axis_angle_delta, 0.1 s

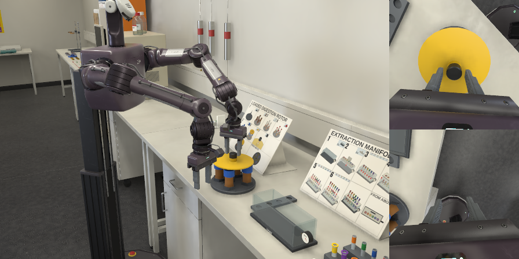R 556 -306 170, 0 0 -100, -37 -93 0, 53. L 583 37 162, 0 0 -100, -98 20 0, 47. Base. Camera 981 -1512 810, -33 89 -32, 94 34 -2

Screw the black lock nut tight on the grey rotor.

right position: 0.0 0.0 0.0
left position: -0.9 0.1 2.8; rotation: 0.24 0.35 -0.91 0.1; gripper: 8.6
base: 0.0 0.0 0.0
